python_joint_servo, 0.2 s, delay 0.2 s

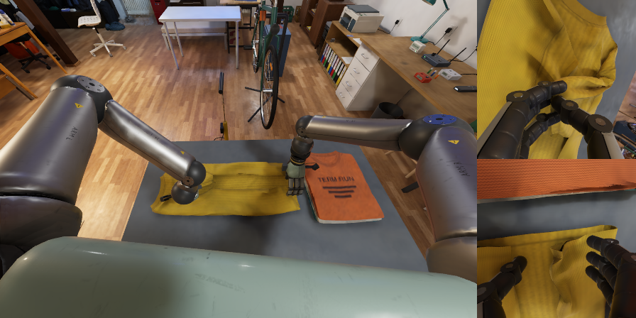R joints 83 28 -114 83 -71 7 -44, 484 -205 42, -24 -3 -97, -96 -14 24, 79, tips 0 -49 145, 23 48 146, 0 48 147, -23 47 147. L joints 92 25 -138 126 -72 -47 39, 409 249 67, 40 27 -87, 81 33 48, 0, tips 0 2 142, 23 4 143, 0 -12 149, -23 2 143. Torso joints 799. Base. Head 5 55. Camera 128 6 735, 57 5 -82, 9 -100 0
right.servo_j([1.445, 0.497, -1.995, 1.441, -1.243, 0.127, -0.761])
right.gripper.move(0.079)
right.move_thumb(0.000, -0.049, 0.145)
right.move_index(0.023, 0.048, 0.146)
right.move_middle(0.000, 0.048, 0.147)
right.move_ring(-0.023, 0.047, 0.147)
left.servo_j([1.601, 0.431, -2.414, 2.208, -1.252, -0.815, 0.686])
left.gripper.move(0.000)
left.move_thumb(0.000, 0.002, 0.142)
left.move_index(0.023, 0.004, 0.143)
left.move_middle(0.000, -0.012, 0.149)
left.move_ring(-0.023, 0.002, 0.143)
torso.move(0.799)
base.move(0.000, 0.000, 0.000)
head.move(0.088, 0.958)

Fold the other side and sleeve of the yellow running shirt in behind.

right.servo_j([1.444, 0.496, -1.996, 1.440, -1.242, 0.127, -0.762])
right.gripper.move(0.080)
right.move_thumb(0.000, -0.050, 0.145)
right.move_ring(-0.023, 0.048, 0.147)
left.servo_j([1.491, 0.396, -2.471, 2.230, -1.275, -1.022, 0.812])
left.move_thumb(0.000, -0.005, 0.138)
left.move_middle(0.000, 0.002, 0.143)
